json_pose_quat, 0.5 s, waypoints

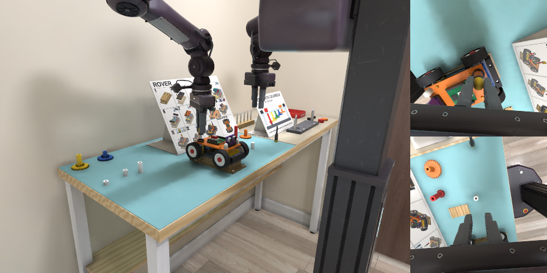R 295 -219 181, 0 0 -100, -99 17 0, 21. L 377 19 119, 0 0 -100, 87 -50 -1, 17. Base. Camera -200 694 364, 61 -74 -29, -77 -64 1
{"right": {"position": [0.295, -0.219, 0.181], "rotation": [0.000, -0.644, 0.765, 0.001], "gripper": 0.021}, "left": {"position": [0.377, 0.019, 0.119], "rotation": [0.003, -0.866, -0.500, 0.000], "gripper": 0.017}, "base": [0.000, 0.000, 0.000]}

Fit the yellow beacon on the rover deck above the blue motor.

{"right": {"position": [0.295, -0.219, 0.182]}, "left": {"position": [0.377, 0.020, 0.109], "rotation": [0.000, -0.866, -0.500, -0.001], "gripper": 0.008}}
